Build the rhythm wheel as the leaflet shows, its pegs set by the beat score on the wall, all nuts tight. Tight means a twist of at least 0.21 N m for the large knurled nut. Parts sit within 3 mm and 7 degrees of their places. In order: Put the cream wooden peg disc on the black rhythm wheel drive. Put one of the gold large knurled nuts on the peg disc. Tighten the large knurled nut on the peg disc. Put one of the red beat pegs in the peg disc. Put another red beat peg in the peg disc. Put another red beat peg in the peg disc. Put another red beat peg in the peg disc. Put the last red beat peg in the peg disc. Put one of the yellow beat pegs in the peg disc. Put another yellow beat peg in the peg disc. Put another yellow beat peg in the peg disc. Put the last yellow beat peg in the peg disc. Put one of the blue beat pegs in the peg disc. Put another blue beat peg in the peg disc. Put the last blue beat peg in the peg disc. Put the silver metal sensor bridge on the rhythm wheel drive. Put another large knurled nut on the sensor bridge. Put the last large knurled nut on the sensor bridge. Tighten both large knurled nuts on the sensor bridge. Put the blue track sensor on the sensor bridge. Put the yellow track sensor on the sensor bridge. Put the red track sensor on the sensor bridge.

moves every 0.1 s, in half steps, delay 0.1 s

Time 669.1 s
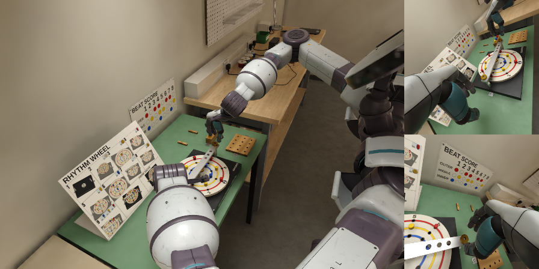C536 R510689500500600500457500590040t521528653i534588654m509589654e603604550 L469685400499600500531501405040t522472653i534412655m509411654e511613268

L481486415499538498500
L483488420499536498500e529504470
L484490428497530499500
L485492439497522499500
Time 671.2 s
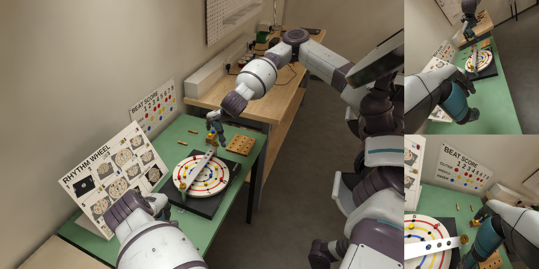C536 R510689500500600500457500590084t521487652i522630653m508554596e603603550 L462681372500600500493500400040t522472653i534412655m509411654e523617256

R501500502t500506501i500492502
R501502506t500510501i500489502
R501504513t500512501i500487501
R500506524502496499500t500511500i500489500
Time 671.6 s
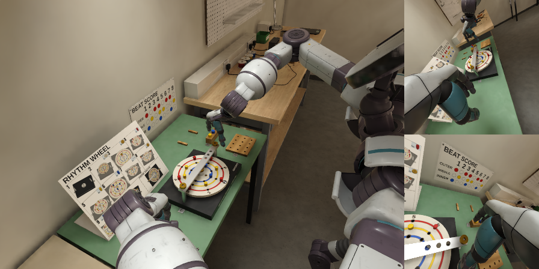C536 R510689501500600500457500590073t522494653i522620655m508555593e604603550 L462681372500600500493500400040t522472653i534412655m509411654e523617256

R499508533503492497500t500511500i500490500
R498512542505486496500t500511500i500490500
R499514548507480495500t500511500i500489500e534498514
R500516555508476494500t500511500i500489500e536496513
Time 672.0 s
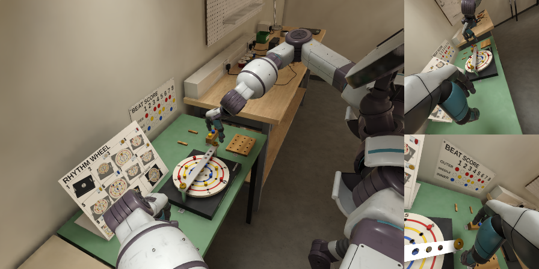C536 R510691508502600503450499587053t522507653i522607655m508555593e607604552 L462681372500600500493500400040t522472653i534412655m509411654e523617256

R500516555508474494500t500512500i500489500
R500518555508474494500t500511500i500489500
R500516555510474493500t500510500i501489500
R499518557510474493500t500509500i501489500
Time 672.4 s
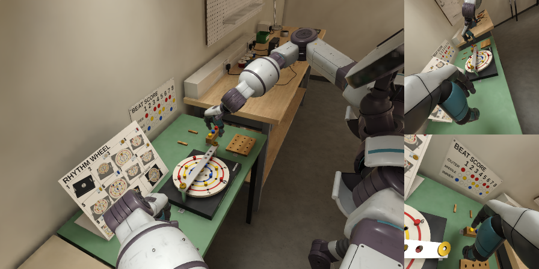C536 R510695519506599510435496576033t522521653i522594655m508555593e615605555 L462681372500600500493500400040t522472653i534412655m509411654e523617256

R500518555509474496500t500509500i500495500e532500508
R500520555509474496500t500508500i500496500
R500518555512474497500t500502499i500495499m500500499
R501522554512474497500t500498500i500499500m500499500
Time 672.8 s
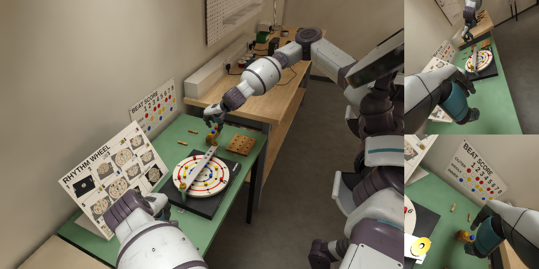C536 R510698531508598519422494562019t521531653i523586655m508555593e621605556 L462681372500600500493500400040t522472653i534412655m509411654e523617256

R501522554510474498500t500500501i500498500m500499500 L500500500
R501524554510474498500t500505499i500496499m500500499
R501524554511474500500t501518496i502483496m500500497e534508507
R502526549511476500500t500502500i500500501m500501500e532518508
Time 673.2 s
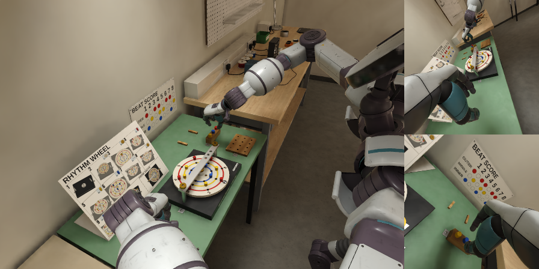C536 R510703543506596528412492546015t522533653i523581654m508554592e628608558 L462681372500600500493500400040t522472653i534412655m509411654e523617256

R501526548509478501500t500504500i500498500m500501500e532532508
R501532539506482499500t499492502i498510502m500500502e527538508
R498522531505488502500
R502524519i499505501
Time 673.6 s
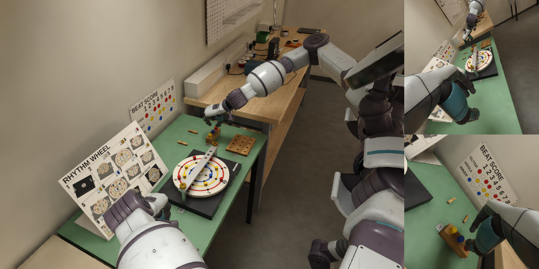C536 R510708552502594534406490532011t521536653i523580654m508555592e634612560 L462680372500600500493500400040t522472653i534412655m509411654e523618256

R501520508
R500512500
hold
hold
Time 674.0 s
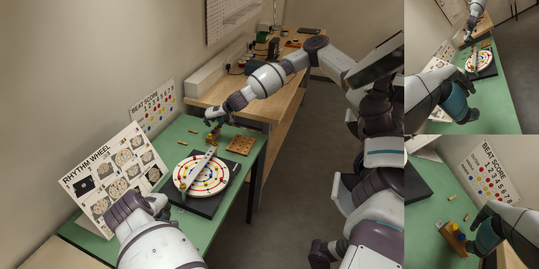C536 R510712554501594535406489531015t521533653i523583655m508554593e634615560 L462681372500600500493500400040t522472653i534412655m509411654e523618256

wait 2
R495514498
R492530497
R493538499
R497532499e486510497
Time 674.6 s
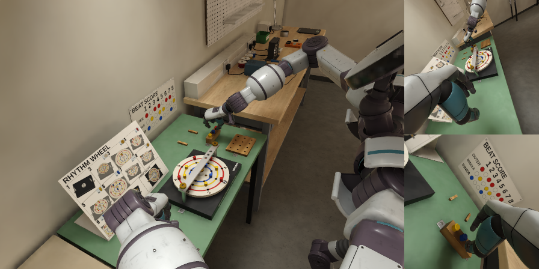C536 R510715553501594535406489531015t521533653i523583655m508554593e633616560 L463681372500600500493500400040t522472653i534412655m509411654e523618256

R500518500
hold
hold
hold
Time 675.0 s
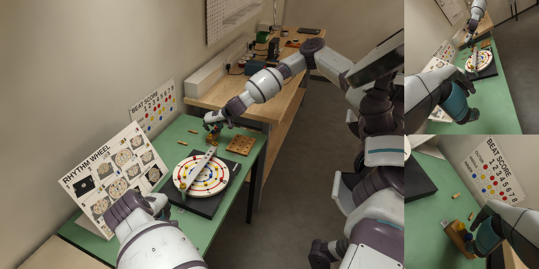C536 R509719553501594535406489531015t521533653i523583655m508554593e631618560 L462681372500600500493500400040t522472653i534412655m509411654e523617256

hold
hold
Rt501503500i501496500
Rt501505500i501495500
Ri501495500
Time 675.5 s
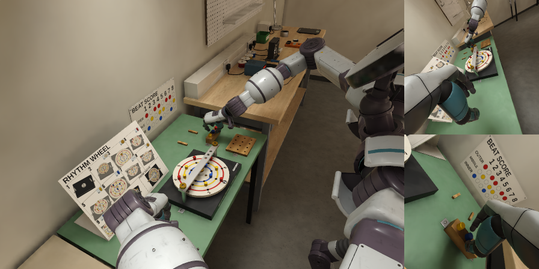C536 R509719553501594535406489531013t521534653i523582655m508554593e631618560 L462681372500600500493500400040t522472653i534412655m509411654e523617256

Rt500504500i500495500
Rt500503500i500495500
Rt499498500i500495500
Rt500498500i501495500
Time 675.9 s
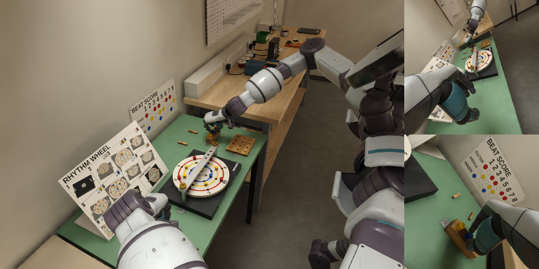C536 R509719553501594535406489531007t521538653i524576655m508554593e631618560 L462681372500600500493500400040t522472653i534412655m509411654e523617256

Rt500503499i500497499
Rt501511498i501494498m500500497
Rt502516496i502490496m500499496
R500498500i502488496
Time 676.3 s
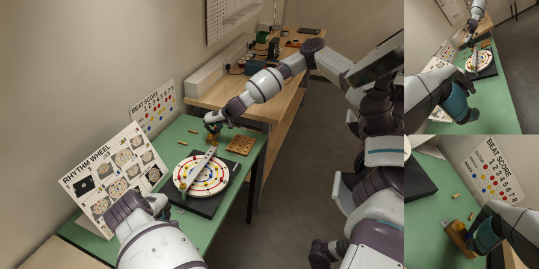C536 R509719553501594535406489531005t521539653i524574655m508554591e631618560 L462681372500600500493500400040t522472653i534412655m509411654e523617256

R500492500t501514496i502487495m500500496
R500482500i502487496m500500496
R500474500m500500496
R499460498t502514496m500500496
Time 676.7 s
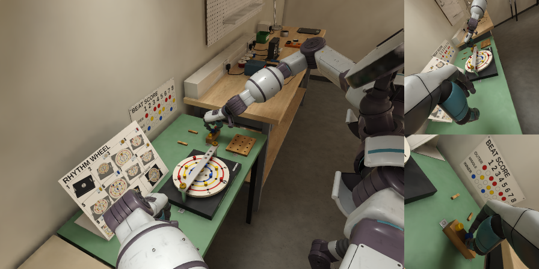C536 R509717553501594535406489532004t521539653i524573655m509554586e632617560 L462681372500600500493500400040t522472653i534412655m509411654e523617256

R499446494
R497440477m500500496e506470499
R493442453e489470496
R489452424m500501497e471470493
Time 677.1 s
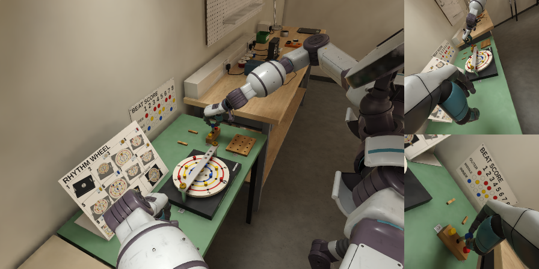C536 R509706550501594535406489531004t521540653i524573655m509554582e634613560 L463681372500600500493500400040t522472653i534412655m509411654e523617256

R485456409
R486464402
R483460399m500501498e441476484
R482466397e433476481
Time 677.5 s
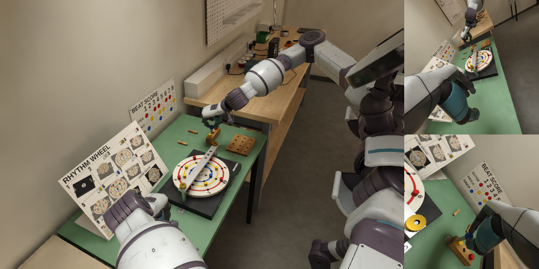C536 R506697532500594535406489531004t521540653i524573655m509555580e627609558 L462681372500600500493500400040t522472653i534412655m509411654e523617256

R484470396e430480478
R484476396e429484476
R481472395e425478471
R483476394e417480464
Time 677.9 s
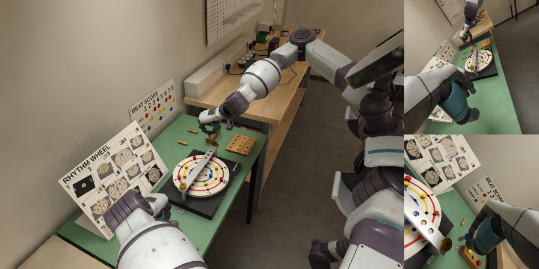C536 R502691511500594535406489531005t521540653i524573655m509556578e613605554 L462680372500600500493500400040t522472653i534412655m509411654e523618256

R485486393e416486462
R483482400e418484457
R485488409502500499500t503513497
R488496422
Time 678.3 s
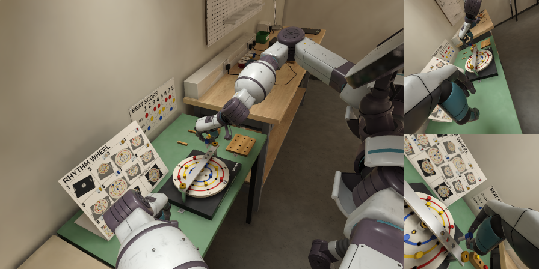C536 R499687490501594535406489532005t521540653i524573655m509556578e597601547 L462681372500600500493500400040t522472653i534412655m509411654e523617256

R491506439
R494512461
R497514482
R498510496e494498496
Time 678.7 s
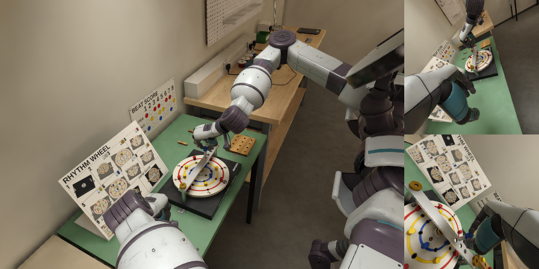C536 R497688478501594535406489532005t522539653i524573655m509556578e586602540 L462681372500600500493500400040t522472653i534412655m509411654e523617256

R500506500e501498502
Re500498500
hold
hold
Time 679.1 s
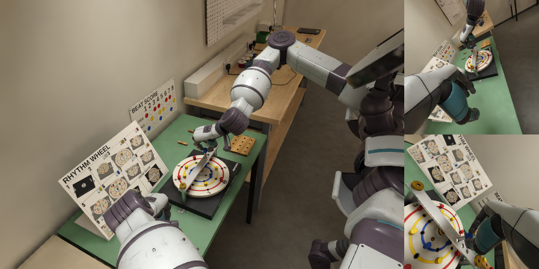C536 R497690478501594535406489532005t522539653i524573655m509556578e585602540 L462681372500600500493500400040t522472653i534412655m509411654e523617256

hold
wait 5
R503502501
R504502500
R504504500
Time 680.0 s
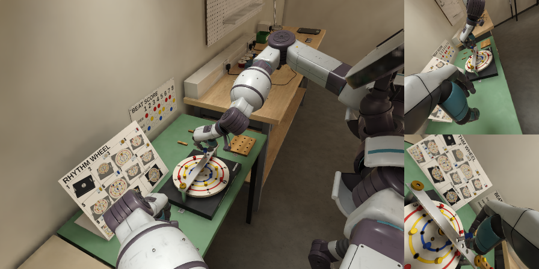C536 R497690478501594535406489531005t522539653i524573655m509556578e585602540 L462681372500600500493500400040t522472653i534412655m509411654e523618256

R502506499
R500508500
R500508500
R500506500
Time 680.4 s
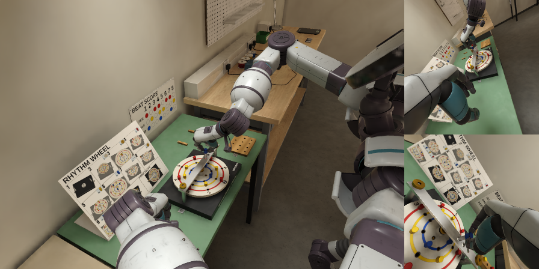C536 R498691478501594535406489531005t522539653i524573655m509556578e585603540 L462681372500600500493500400040t522472653i534412655m509411654e523618256

R500506500
R500504500
hold
hold
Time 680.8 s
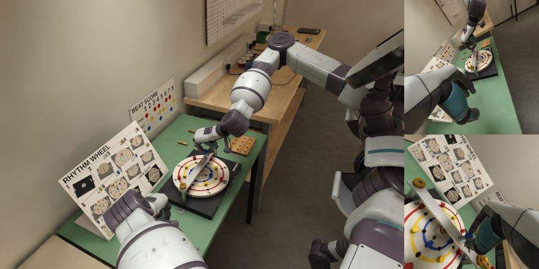C536 R498692478501594535406489531005t522539653i524573655m509556578e584604540 L462681372500600500493500400040t522472653i534412655m509411654e523618256

hold
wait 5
R500510500
R500518500
R499524498
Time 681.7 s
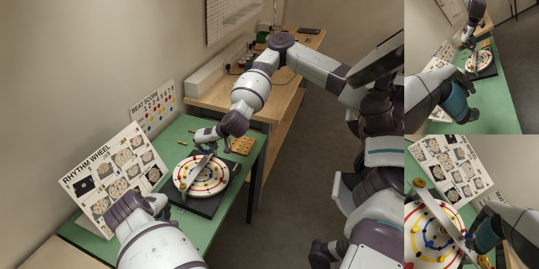C536 R498693478501594535406489532005t522539653i524573655m509556578e584604540 L462681372500600500493500400040t522472653i534412655m509411654e523618256

R497522499 L500500500
R498520501e495508498
R500520500e498506501
R500514500e497504499
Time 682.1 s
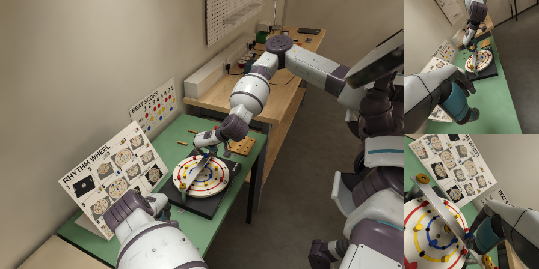C536 R497698478501594535406489532005t522539653i524573655m509556578e583607540 L462681372500600500493500400040t522472653i534412655m509411654e523618256

R500508500
R500506500
R500502500
R500502500t503514496
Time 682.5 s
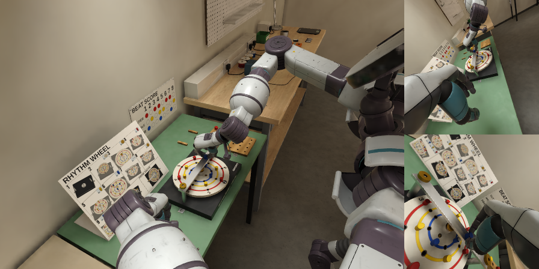C536 R497699478501594535406489532005t522539653i524573655m509556578e583608539 L462681372500600500493500400040t522472653i534412655m509411654e523617256

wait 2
Rt502507498i501493498
Rt500499500i500499500
Ri500501500
Rt500499500
Ri500501500
Rt500499500i500501500
Rt500495500i499505500m500500501
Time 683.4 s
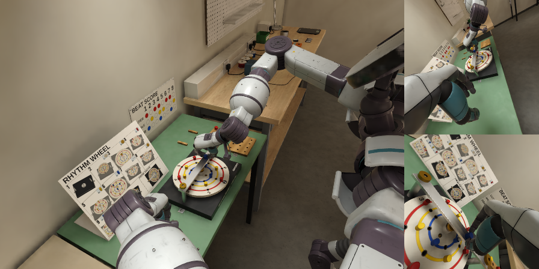C536 R498700478501594535406489531008t522538653i524576655m509556578e583608539 L462681372500600500493500400040t522472653i534412655m509411654e523617256

Rt500492500i499509499m500500502
Rt500494500i499507499m500499509
Rt500499500i499504500m500499506
Rm500500507
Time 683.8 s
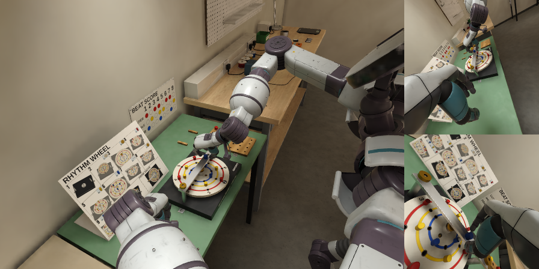C536 R498700478501594535406489532018t522531653i523583654m509555584e583608539 L462681372500600500493500400040t522472653i534412655m509411654e523617256

Rm500502505
Ri500499500
Rm500500503
R500496500
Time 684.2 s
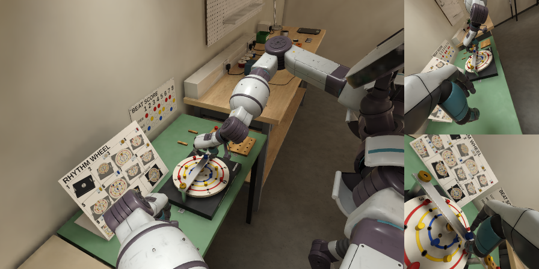C536 R498700478501594535406489532017t522533653i523584655m509556590e583608539 L462681372500600500493500400040t522472653i534412655m509411654e523617256

R500494500m500499502
R500486500
R500478500m500499502
R501470513
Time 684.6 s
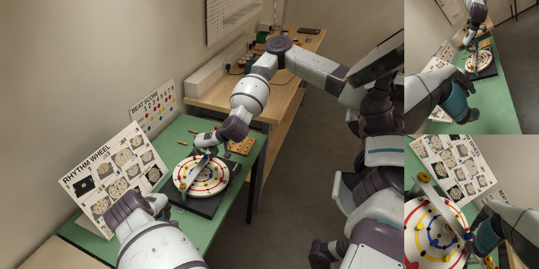C536 R498698478501594535406489532016t522533653i523584655m509555592e583607539 L462681372500600500493500400040t522472653i534412655m509411654e523617256

R503468533e535476520
R506476560e552480530
R510486583e569488540
R512500599e581504546
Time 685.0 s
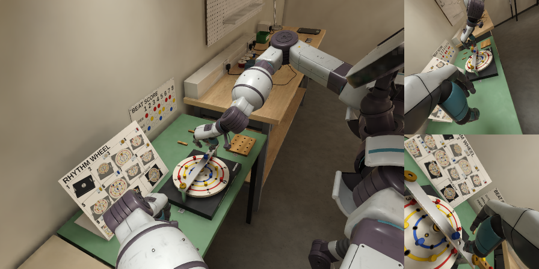C536 R498692486501594535406489531016t522533653i523584655m509554593e589603543 L462681371500600500493500400040t522472653i534412655m509411654e523617256

R510502609e586502543 Le499498498
R513512612e587506541
R512514614e582508534
R515526611e579516531
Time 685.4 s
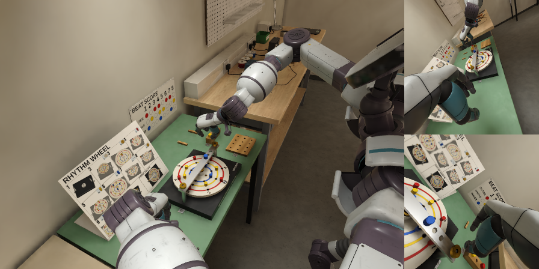C536 R501693509501594535406489531016t522533653i523584655m509554593e606604551 L462680372500600500493500400040t522472653i534412655m509411654e523617256

R513532612e575522529
R511534606e563520521
R512550604498500501500e553526516
R508554590e540526513
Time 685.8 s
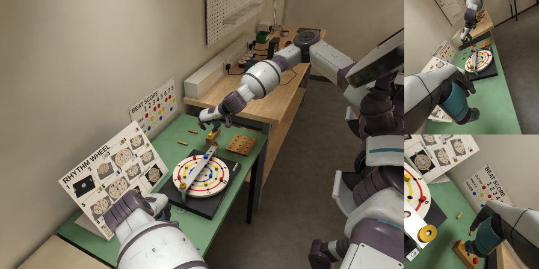C536 R504700531502594535406490532016t522533653i523584655m509554593e620608557 L463681372500600500493500400040t522472653i534412655m509411654e523617256

R509568572e525532509
R506566545
R501556523
R502552506
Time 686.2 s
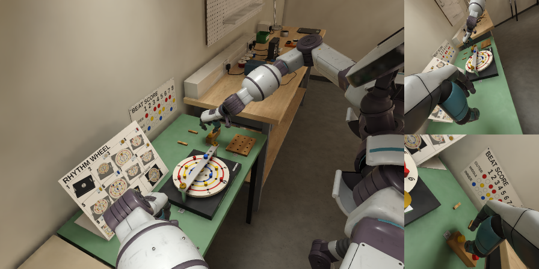C536 R505712544501594535406489532016t522533653i523584655m509554593e626613558 L462680372500600500493500400040t522472653i534412655m509411654e523616256

R500532500
R497514499
R502508499
hold
